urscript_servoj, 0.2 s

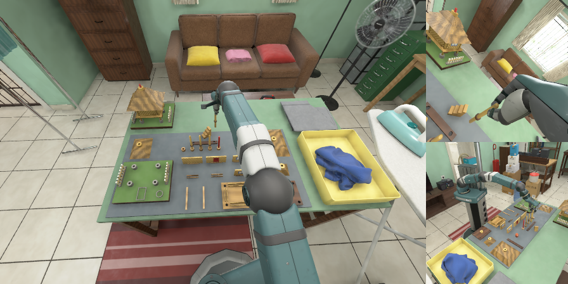R joints -82 63 36 41 0, 162 795 242, 0 5 -100, 15 99 5, 0, tips 15 36 124, 16 56 126, 7 44 63. Torso joints 655. Base. Head 71 54. Camera -36 243 802, 18 55 -81, 95 -32 0
servoj([-1.4239, 1.1019, 0.6297, 0.7100, 0.0049])
rq_move(255)
set_thumb([0.015, 0.036, 0.124])
set_index([0.016, 0.056, 0.126])
set_middle([0.007, 0.044, 0.063])
set_torso([0.655])
set_base([0.000, 0.000, 0.0000])
set_head([1.2478, 0.9487])

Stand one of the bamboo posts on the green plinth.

servoj([-1.4245, 1.0972, 0.6374, 0.7069, 0.0053])
set_thumb([0.016, 0.045, 0.121])
set_index([0.018, 0.045, 0.122])
set_base([-0.027, -0.001, 0.1052])
